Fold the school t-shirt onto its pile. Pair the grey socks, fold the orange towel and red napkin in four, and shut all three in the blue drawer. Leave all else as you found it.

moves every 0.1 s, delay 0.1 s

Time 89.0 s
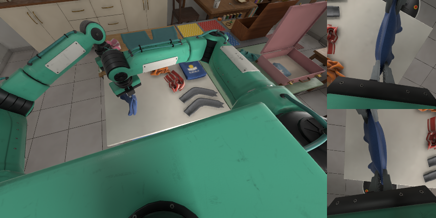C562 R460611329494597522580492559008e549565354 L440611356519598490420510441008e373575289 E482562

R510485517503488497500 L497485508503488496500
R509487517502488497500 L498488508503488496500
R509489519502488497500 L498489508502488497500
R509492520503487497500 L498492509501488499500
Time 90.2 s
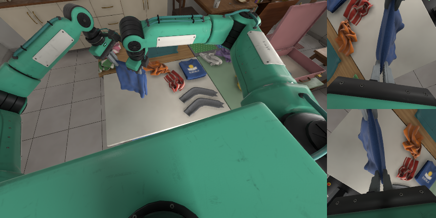C562 R470602358490595531534474590008e569554354 L438602370523596513464521409008e373572290 E482562

R507497527504488499500 L502496514505488500500e507505505
R507497528504488499500 L503497514505488500500e508507505
R507497528505488499500 L504497514505488500500
R507497528505488500500 L505496515506488500500
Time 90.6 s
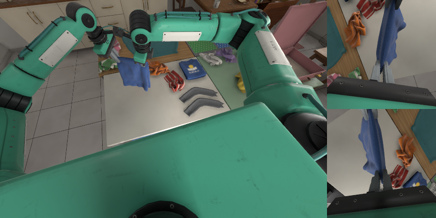C562 R473601370486593534517468593008e575553353 L439601377520595523481527406008e376573292 E482562

R506497528505488500500 L505497515506488500500
R506497529505488500500 L505497515506488499500
R506498529505489500500 L506497516507489499500
R506498529506489501500 L506497516507489499500
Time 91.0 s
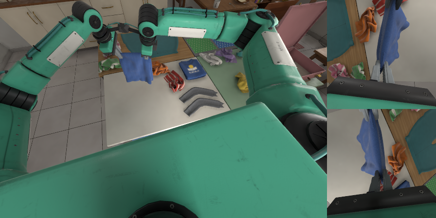C562 R475600384479590537499462592008e580554352 L441600384515593535498535406008e379573294 E482562

R506498530506489501500 L506497516508489499500
R506498530506489500500 L507497515508489499500
R505498530507490500500 L507498515508490498500
R504498526506492501500 L506498514507491498500
